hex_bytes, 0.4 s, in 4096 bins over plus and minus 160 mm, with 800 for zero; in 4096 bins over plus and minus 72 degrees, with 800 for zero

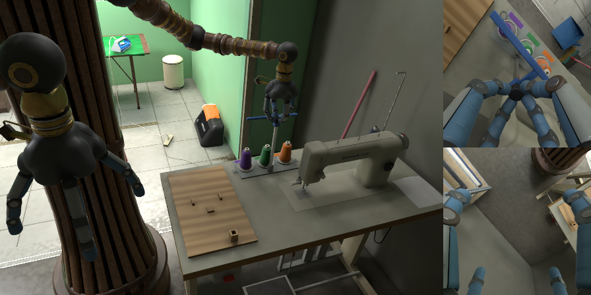R -253 457 418, 0 100 0, 90 0 45, 195, tips 0 -110 179, 109 0 179, 0 109 179, -109 0 179. L 260 704 1173, 1 100 0, -28 0 96, 20, tips 0 20 177, 21 -7 178, -5 -19 178, -18 6 177. Base. Camera 1010, 2 60 80, 100 -3 0

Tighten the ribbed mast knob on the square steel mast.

8008008008008008000008008008008008008008008008008008008007FB7E7802801806ADBFBC8008008007F283B7F082A7FB7FA7F57D1804800800800
